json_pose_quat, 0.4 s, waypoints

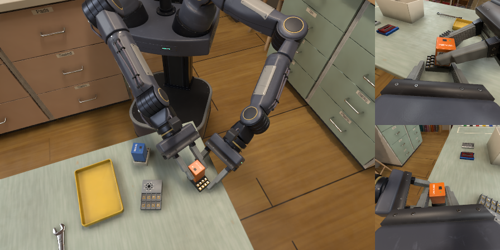R 676 304 59, 50 68 -54, 80 -59 0, 38. L 669 321 16, 71 -52 -47, -59 -81 0, 67. Camera 951 354 669, -56 -15 -82, -25 97 -1
{"right": {"position": [0.676, 0.304, 0.059], "rotation": [0.215, -0.783, -0.396, -0.429], "gripper": 0.038}, "left": {"position": [0.669, 0.321, 0.016], "rotation": [0.160, 0.814, -0.266, 0.492], "gripper": 0.067}}

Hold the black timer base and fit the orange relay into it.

{"right": {"position": [0.671, 0.298, 0.068], "rotation": [0.216, -0.783, -0.399, -0.426], "gripper": 0.047}, "left": {"position": [0.662, 0.325, 0.026], "rotation": [0.159, 0.814, -0.267, 0.490], "gripper": 0.074}}
